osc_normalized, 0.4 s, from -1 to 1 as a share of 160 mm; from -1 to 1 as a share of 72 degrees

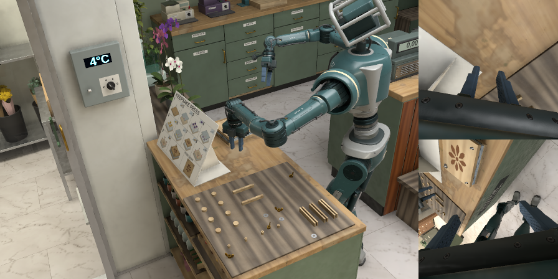R 526 -93 1069, -16 55 -82, 19 -80 -57, 110. L 427 374 966, -1 3 -100, -100 -3 1, 32. Base. Camera -448 1700 2034, 52 -67 -54, -82 -57 -9

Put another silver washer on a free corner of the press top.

[0.000, 0.000, 0.000, 0.000, 0.000, 0.000, -1.00, -0.516, 0.479, -0.022, -0.004, 0.006, 0.005, 0.42, 0.000, 0.000, 0.000]
